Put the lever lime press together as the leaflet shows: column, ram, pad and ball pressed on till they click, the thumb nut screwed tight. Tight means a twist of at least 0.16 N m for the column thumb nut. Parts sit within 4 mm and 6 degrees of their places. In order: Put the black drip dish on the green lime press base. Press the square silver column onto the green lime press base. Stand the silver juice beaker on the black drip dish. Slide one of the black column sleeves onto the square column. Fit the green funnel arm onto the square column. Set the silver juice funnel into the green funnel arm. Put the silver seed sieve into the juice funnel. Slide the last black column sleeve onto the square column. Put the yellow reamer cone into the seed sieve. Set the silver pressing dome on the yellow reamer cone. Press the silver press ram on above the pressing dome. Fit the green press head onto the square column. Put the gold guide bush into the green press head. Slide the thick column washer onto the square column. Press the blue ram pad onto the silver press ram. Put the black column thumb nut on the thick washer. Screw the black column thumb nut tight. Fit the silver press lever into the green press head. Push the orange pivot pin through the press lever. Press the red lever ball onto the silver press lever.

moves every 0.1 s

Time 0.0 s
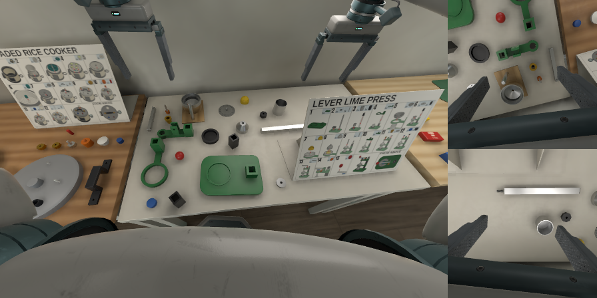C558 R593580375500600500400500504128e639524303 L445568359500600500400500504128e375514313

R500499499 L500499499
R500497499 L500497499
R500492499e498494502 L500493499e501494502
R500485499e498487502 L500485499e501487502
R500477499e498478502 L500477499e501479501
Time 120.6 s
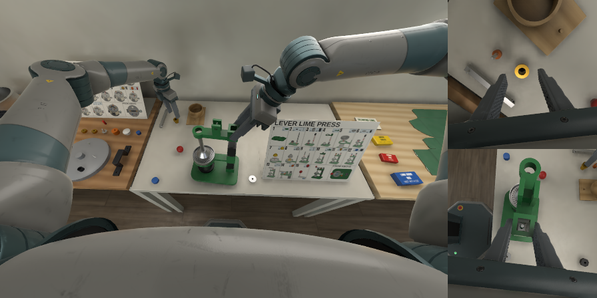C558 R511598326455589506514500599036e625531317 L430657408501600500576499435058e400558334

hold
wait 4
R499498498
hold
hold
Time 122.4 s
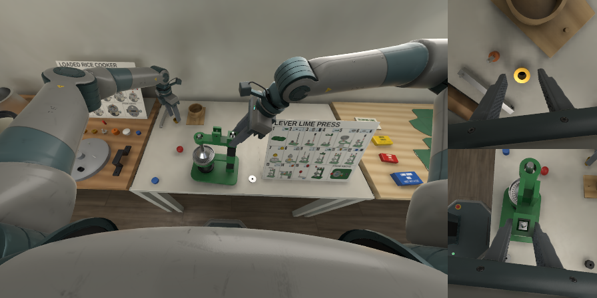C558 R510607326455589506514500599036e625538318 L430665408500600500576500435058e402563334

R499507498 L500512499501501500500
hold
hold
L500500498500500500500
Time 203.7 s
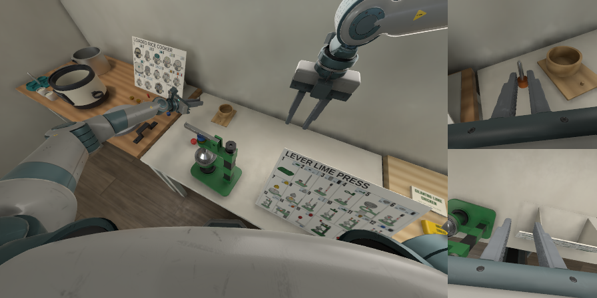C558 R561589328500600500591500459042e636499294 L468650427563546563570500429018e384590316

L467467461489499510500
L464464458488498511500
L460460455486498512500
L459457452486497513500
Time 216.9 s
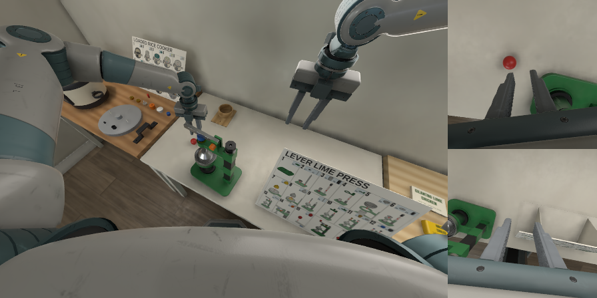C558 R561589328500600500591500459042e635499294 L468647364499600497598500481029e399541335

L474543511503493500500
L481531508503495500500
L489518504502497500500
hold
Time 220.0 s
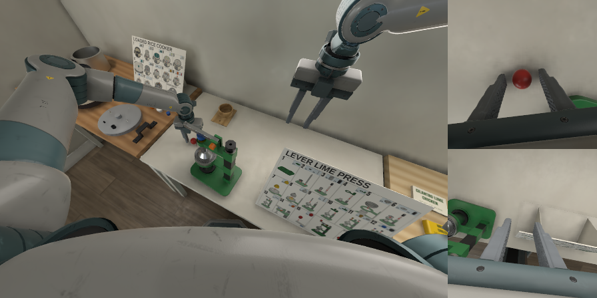C558 R561588328500600500591500459042e635498293 L461670368500600500599500488061e399555334

L500499499500500500460
L500499499500500499465
hold
hold
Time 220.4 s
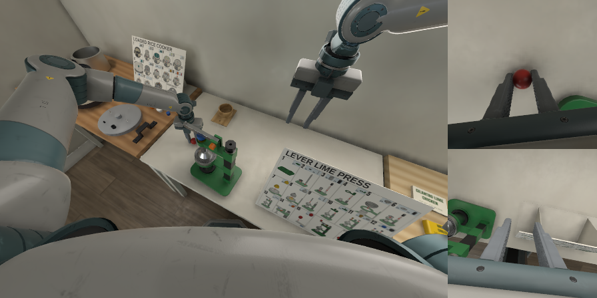C558 R561588328500600500591500459042e635498293 L461670368500600500599500488033e398555334

L500492499
L500481499
L501464497
L502448493500499500500e492467498
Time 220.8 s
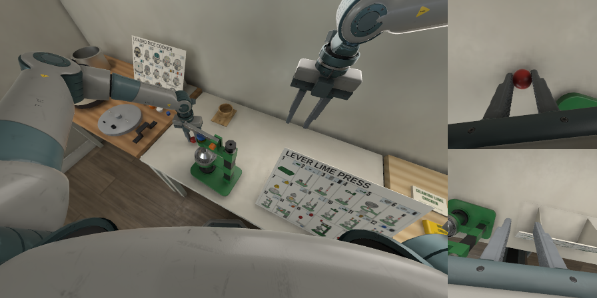C558 R561588328500600500591500459042e635498293 L461666368501600500599500488033e397553334

L502436489e491460496
L503429487e490454494
L503427486499499500500
L503426485
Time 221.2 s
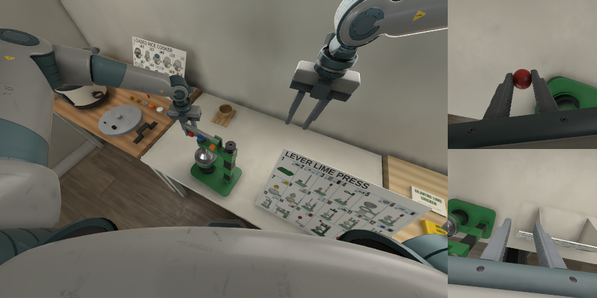C558 R561589328500600500591500459042e635499294 L462646365501600501599500489033e393540332

L504425485499498500500
L504425484
L504425482
L505426481499499500500e495459487
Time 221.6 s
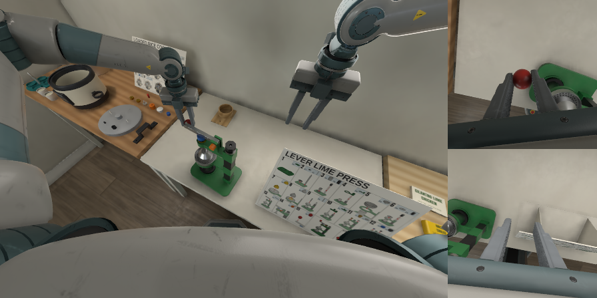C558 R561589328500600500591500459042e635499294 L463623360501600500600499491033e389527328

L505426480499499500500e497458486
L506427478499498500500e498459485
L507429474e498461484
L508432468e499462484
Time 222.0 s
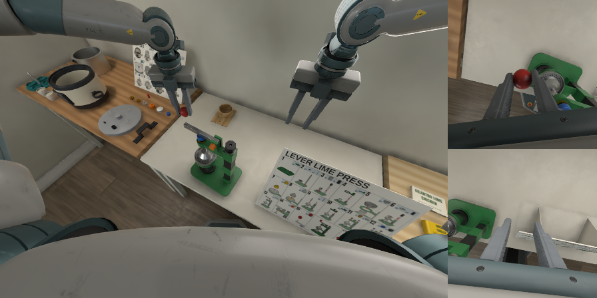C558 R561588328500600500591500459042e635499294 L465600354501600500600499492033e388513323

L510446462499499500500e500468486
L512469455499499500500e501478491
L511493459e503490497
L507510471
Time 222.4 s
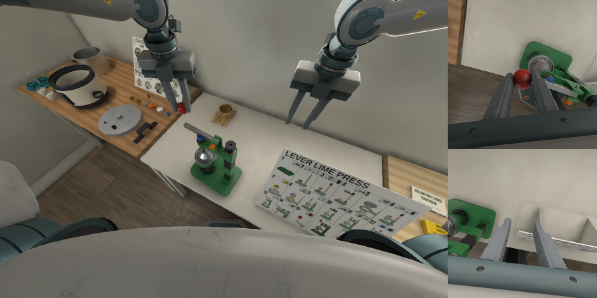C558 R561589328500600500591500459042e635499294 L469588342501600500600499494033e388505319

L504514485
L501511494
hold
hold
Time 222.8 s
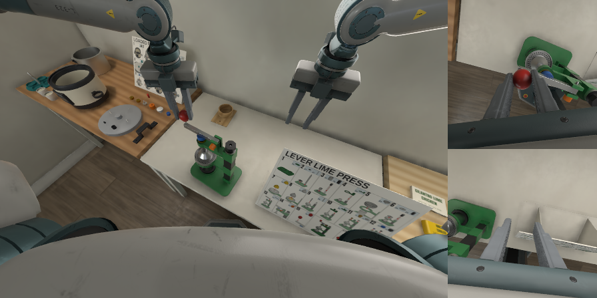C558 R561588328500600500591500459042e635499294 L470591338501600499600499494033e388506320

hold
hold
hold
L499504498
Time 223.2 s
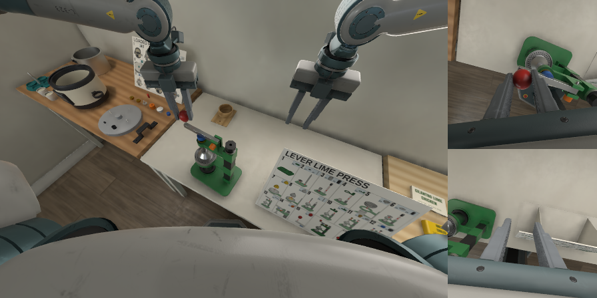C558 R561588328500600500591500459042e635499294 L470591338501600499600499494033e388506320

L498508497500499500500
L498511496
L498511497
L499510498
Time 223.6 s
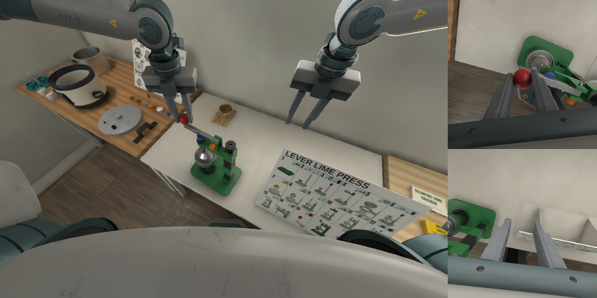C558 R561588328500600500591500459042e635499294 L469595338501600499600499495033e388507320

L500510499
hold
L500504498
hold
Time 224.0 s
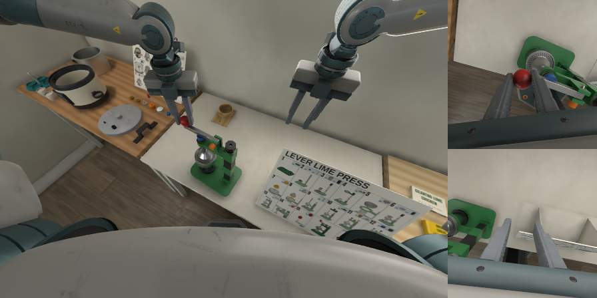C558 R561588328500600500591500459042e635499294 L469597338501600499600499495033e388509321

hold
L500503499
L500506499
L500508499
L500511499
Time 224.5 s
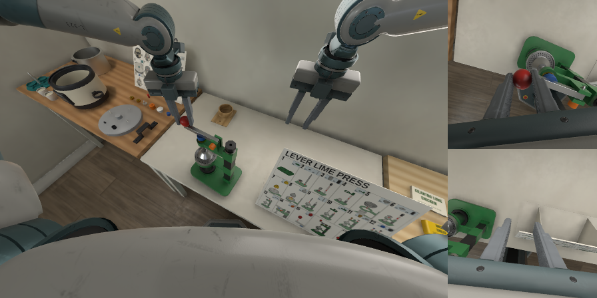C558 R561588328500600500591500459042e635499294 L469598338501600499600499495033e388509321

L500512499
L500514498
hold
hold
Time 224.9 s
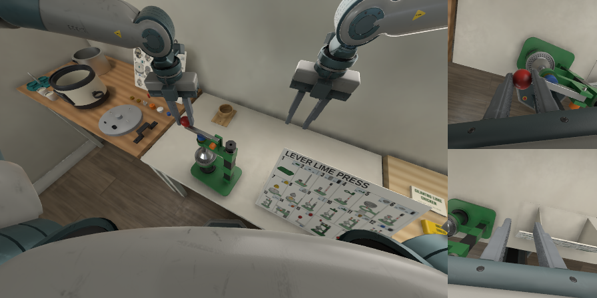C558 R561589328500600500591500459042e635499295 L469598339502600500600498495033e388510322

hold
L500508497
L500504497
L500500497
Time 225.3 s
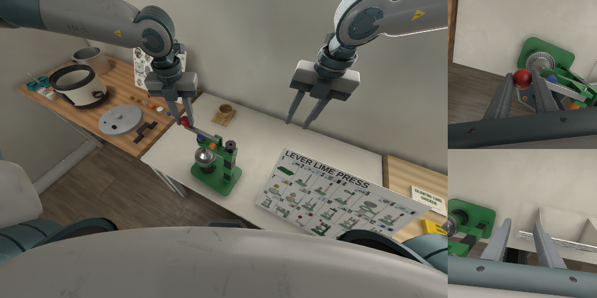C558 R561589328500600500591500459042e635499294 L469598338501600500600499495033e388510322

L500496497
L500493497501500502500
L501491497503500504500
L501489498504500505500e515483502
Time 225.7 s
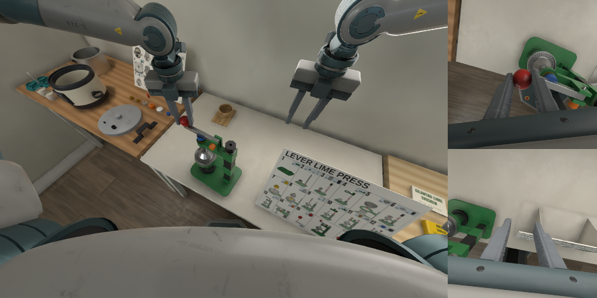C558 R561588328500600500591500459042e635499294 L469597337498600501600502495033e389508321

L502489498504500506500e517483503
L501491498
hold
hold
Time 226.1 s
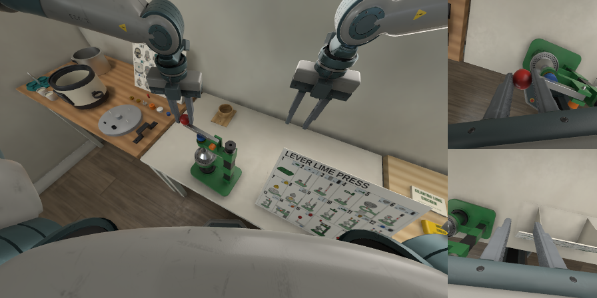C558 R561589328500600500591500459042e635499294 L469595337493600504600507495033e393504322

hold
L500497499
hold
hold
